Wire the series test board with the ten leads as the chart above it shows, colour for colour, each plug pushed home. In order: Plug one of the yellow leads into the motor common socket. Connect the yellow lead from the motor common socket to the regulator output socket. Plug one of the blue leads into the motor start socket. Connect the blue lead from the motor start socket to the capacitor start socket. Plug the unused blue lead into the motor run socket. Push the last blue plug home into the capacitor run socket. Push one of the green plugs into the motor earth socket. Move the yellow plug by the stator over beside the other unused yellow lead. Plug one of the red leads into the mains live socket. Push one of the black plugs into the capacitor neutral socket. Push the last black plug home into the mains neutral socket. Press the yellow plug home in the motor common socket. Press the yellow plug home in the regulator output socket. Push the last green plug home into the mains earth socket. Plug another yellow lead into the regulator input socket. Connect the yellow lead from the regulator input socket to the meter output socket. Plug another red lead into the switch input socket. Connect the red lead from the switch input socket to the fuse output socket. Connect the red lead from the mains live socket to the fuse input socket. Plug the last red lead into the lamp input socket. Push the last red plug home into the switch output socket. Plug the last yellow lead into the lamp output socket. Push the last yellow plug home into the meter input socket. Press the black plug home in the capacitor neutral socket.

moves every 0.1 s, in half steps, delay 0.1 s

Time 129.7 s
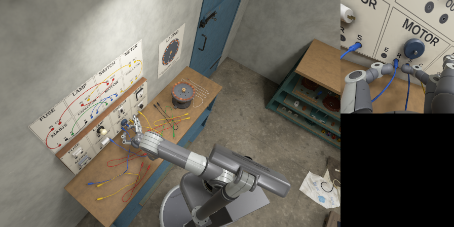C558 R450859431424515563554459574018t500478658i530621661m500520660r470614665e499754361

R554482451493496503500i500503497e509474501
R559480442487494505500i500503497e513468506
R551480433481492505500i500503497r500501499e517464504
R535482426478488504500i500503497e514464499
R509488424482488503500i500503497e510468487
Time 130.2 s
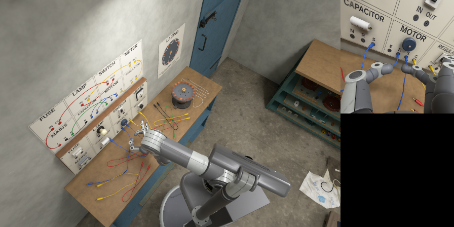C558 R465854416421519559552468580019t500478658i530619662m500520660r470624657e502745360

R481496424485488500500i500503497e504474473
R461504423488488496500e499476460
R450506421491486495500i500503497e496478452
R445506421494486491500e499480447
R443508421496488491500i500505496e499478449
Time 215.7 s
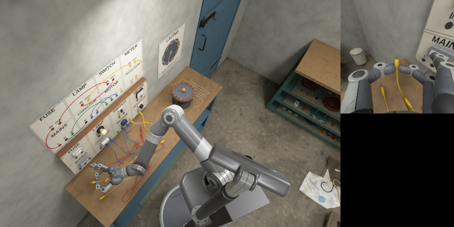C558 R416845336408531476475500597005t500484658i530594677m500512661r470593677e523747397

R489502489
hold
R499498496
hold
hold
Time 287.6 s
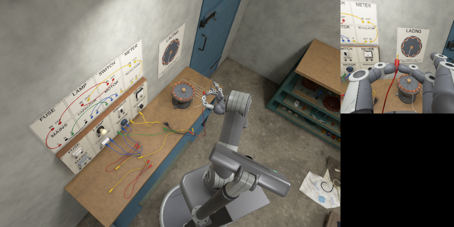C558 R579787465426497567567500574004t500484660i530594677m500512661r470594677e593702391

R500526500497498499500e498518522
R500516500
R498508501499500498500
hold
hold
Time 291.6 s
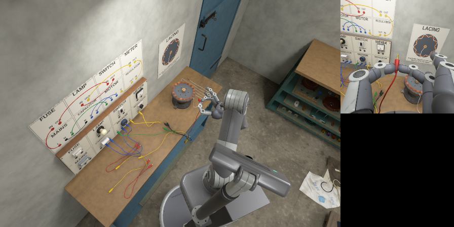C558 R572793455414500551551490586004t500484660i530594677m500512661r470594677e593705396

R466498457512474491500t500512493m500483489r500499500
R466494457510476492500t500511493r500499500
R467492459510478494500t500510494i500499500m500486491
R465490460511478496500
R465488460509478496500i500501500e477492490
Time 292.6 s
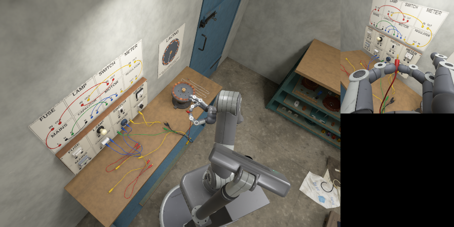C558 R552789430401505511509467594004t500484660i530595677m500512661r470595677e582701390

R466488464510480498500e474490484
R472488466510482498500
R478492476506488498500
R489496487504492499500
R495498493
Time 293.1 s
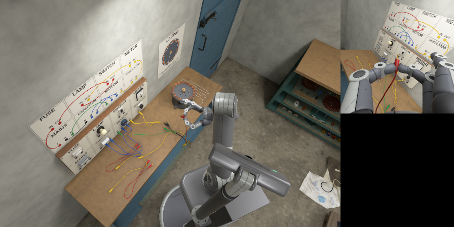C558 R544786421400508495493459591004t500484660i530595677m500512661r470595677e576698385

hold
hold
hold
hold
hold
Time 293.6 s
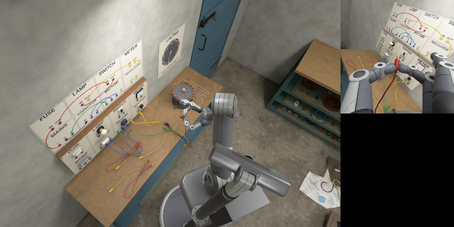C558 R543786420401508493491458590004t500484660i530595677m500512661r470595677e576698384

hold
R494500496499498498500
R486500491497496499500
R472498483495494498500
R461498477494494496500
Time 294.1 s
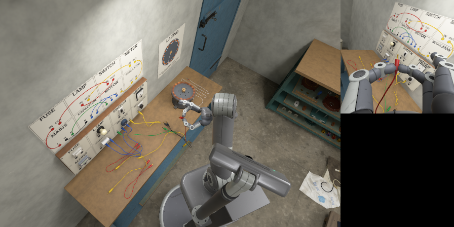C558 R542786419401508492489458590004t500484660i530595677m500512661r470595677e575698384

R452500471493492494500
R450500470493490494500e472490472
R449498468493488494500t500511493m500485491e472490472
R449498468493488492500t500510494m500487492e478490472
R450498470493490494500e483490472
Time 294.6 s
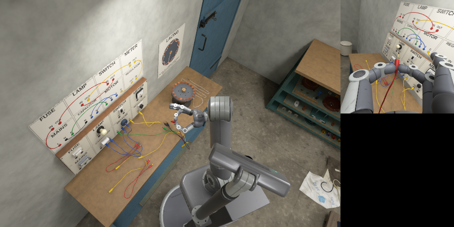C558 R529786411402512482479465591004t500484660i530595677m500512661r470595677e569695377

R450500470491490495500t500510493m500485491e483492474
R449500468491490495500t500510494m500487492e483492474
R449502468493492494500t500511493m500485491
R450506470494494491500t500510494m500486492
R450508472494496491500t500510493m500485491
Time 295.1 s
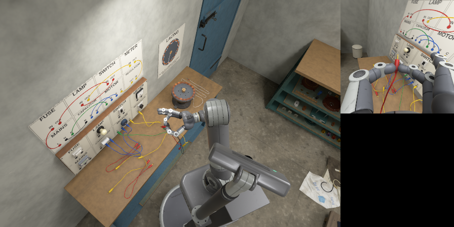C558 R514786402405516472469474591004t500484660i530595677m500512661r470595677e564692370

R450510472495498493500t500512492m500483489
R449512473495500493500t500514491m500481487
R449514473497502493500t500515490m500478485
R450514472497500493500t500517489m500476484e483496474
R450512472494500491500t500518488m500474482e482498475
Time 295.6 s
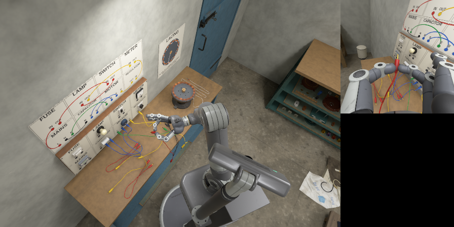C558 R500790394407522469465480592004t500484660i530595677m500512661r470595677e561691363

R449512475494500491500t500517488m500476483
R449512475497500493500m500475483
R451512474497500493500t500518487m500474481
R450512472496502491500
R450512472496502491500m500474482
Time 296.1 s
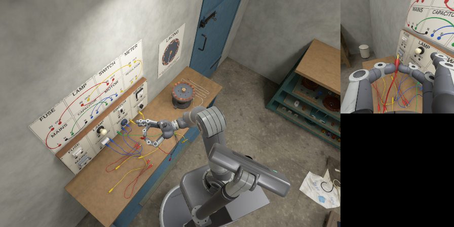C558 R486793387409527467463487592004t500484660i530595677m500512661r470595677e557691358

R455514473497500493500
R457514472497500493500
R461514472499502492500e487498477
R465512471502504493500
R465512471500504494500
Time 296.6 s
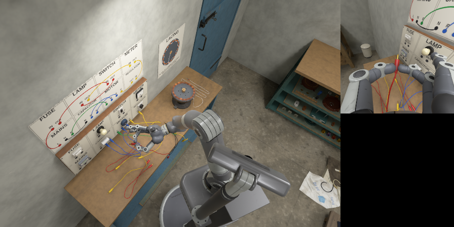C558 R473797379412533467463493593004t500484660i530595677m500512661r470594677e553690353

R466512473499502492500
R466514475501502491500t500517488i500499500m500476483
R466514473502502493500m500475483
R465512471500502494500t500518487m500474482
R466512473499504492500i500501499
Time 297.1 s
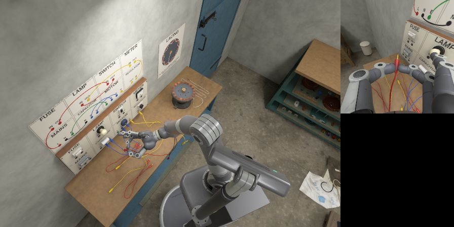C558 R463801371413539469464495593004t500484660i530594677m500512661r470594677e551690348

R466512473501504491500
R465512471501502491500
R466514473500502494500e484506481
R464514473500502494500t500517489m500476484e483506479
R466512475500502494500t500514491i500498501m500481488r500498500e487504484
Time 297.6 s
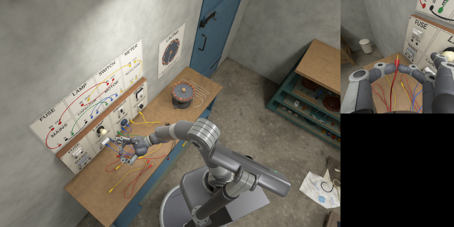C558 R454805363416545471466498594004t500484660i530594676m500512661r470594677e548691343

R473510476500502494500t500511493i500497502m500486491r500497501
R481508484500502496500t500510493i500498501m500486492r500498500
R487504490501502497500m500487492r500501500
Ri500501499
R499500498i500502499
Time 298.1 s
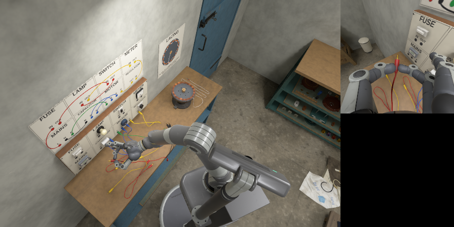C558 R447808357418550472468500595004t500484660i530592677m500512661r470592677e545692340

hold
hold
hold
hold
hold
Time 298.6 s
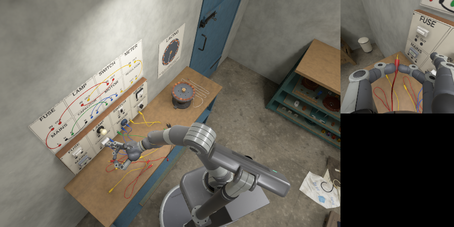C558 R447808357418550472468500595005t500484660i530594676m500512661r470594677e545692340

hold
R502498499
hold
R502500499
hold
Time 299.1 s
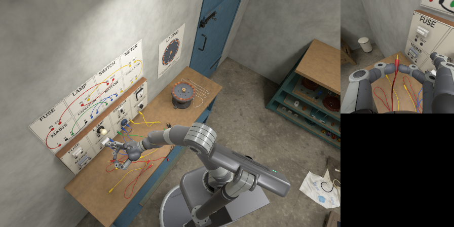C558 R447808357418550472468500595005t500484660i530594676m500512661r470594677e546692340

hold
hold
hold
hold
hold
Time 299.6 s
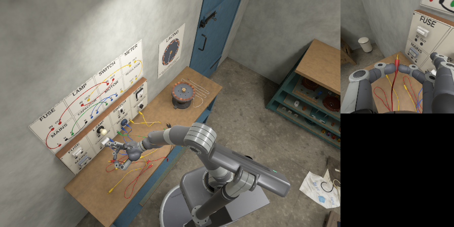C558 R447808357418550472468500595005t500484660i530594676m500512661r470594677e546692340

hold
hold
hold
hold
hold
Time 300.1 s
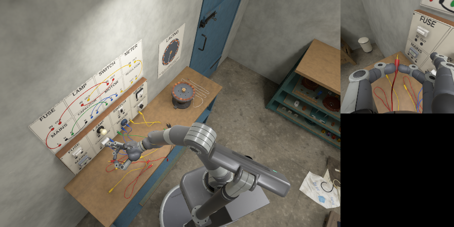C558 R447808357418550472468500595005t500484660i530594676m500512661r470594677e546692340

hold
hold
hold
hold
hold
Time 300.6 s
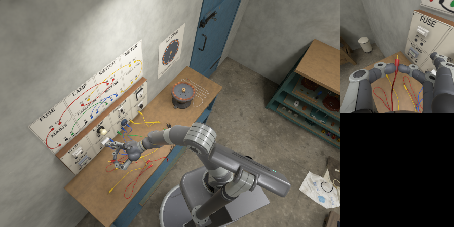C558 R447808357418550472468500595005t500484660i530594676m500512661r470594677e546692340

hold
hold
hold
hold
hold
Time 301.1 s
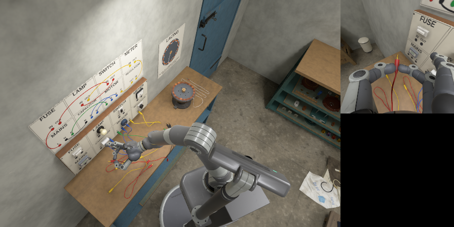C558 R447808357418550472468500595005t500484660i530594676m500512661r470594677e546692340

hold
hold
hold
hold
hold
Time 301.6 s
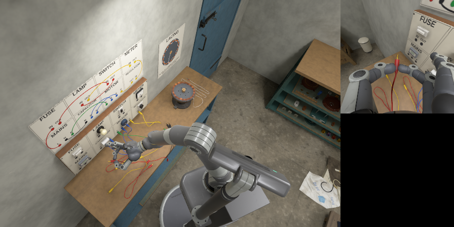C558 R447808357418550472468500595005t500484660i530594676m500512661r470594677e546692340

hold
hold
hold
hold
R504492505499500503500
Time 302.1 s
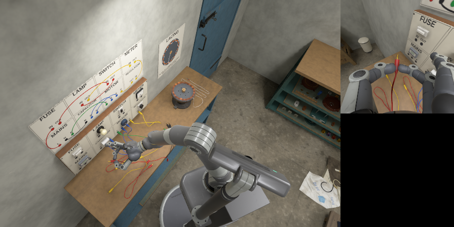C558 R447808357418550472468500595005t500484660i530594676m500512661r470594677e546692340

R509484512498502505500
R517472521497504510500
R522460530497506514500
R525450535494508517500i500501500m500485491r500501499
R527448537494510517500
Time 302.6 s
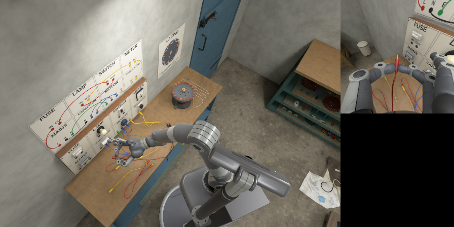C558 R450802362414543474471499596005t500484660i530594676m500512661r470594677e550690342

R528446538495508519500t500512492m500483489
R528448538495508519500t500513491m500480487
R526448539496508517500t500515490m500478485
R525448537496508512500t500516489m500476483
R527446537498508507500t500513491i500498501m500480487r500498501
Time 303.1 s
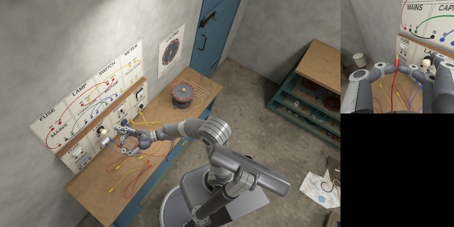C558 R457787372406527480479500598005t500484660i530595676m500512661r470594676e560687344

R527446537500508504500t500510493i500496501m500486491r500497502
R525450537500508504500t500509494i500498501m500486492r500498501
R522454534500508504500r500501500
R521456532500508504500i500502499
R522458530500508504500
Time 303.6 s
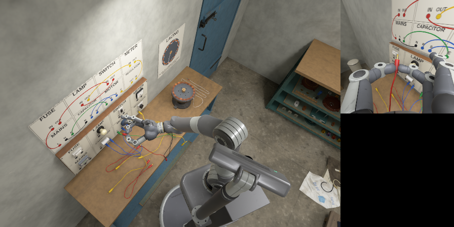C558 R464773383403522487487500599005t500484660i530592677m500512661r470593677e573683342

R522460528498506507500
R520462529499506509500
R519462531500506511500
R520464529501506513500
R522464528499506513500
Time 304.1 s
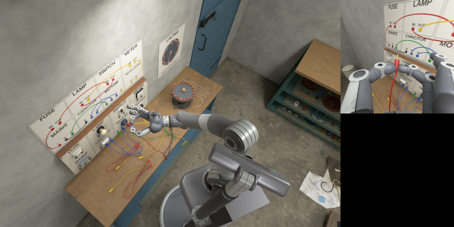C558 R470761391401515493493500600005t500484660i530594676m500512661r470594677e582682340

R520462529500506515500
R520462529500506517500
R521464531499506520500t500510494i500501500m500485491
R520466529499504524500t500512492m500483489
R520466529499504526500t500513491m500480487
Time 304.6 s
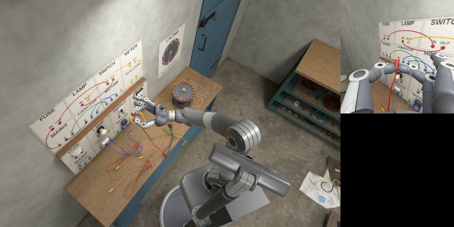C558 R476751400400500499499500600005t500484660i530594676m500512661r470594677e583682340

R517468528499504526500t500515490m500478485
R516470524501502525500t500516489m500476483
R514480518501502519500t500518488m500474481
R506488510501500513500e472504511
R503494503t500516489i500499500m500476483
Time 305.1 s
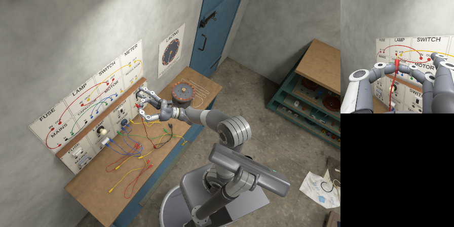C558 R481742407402479502502500600004t500484660i530595676m500512661r470594677e576683345

R500498500t500514490m500479486r500499500
Rt500513491i500499500m500480487
Rt500510493i500498501m500485491r500498501
Rt500509494i500499500m500486492
Rr500501500
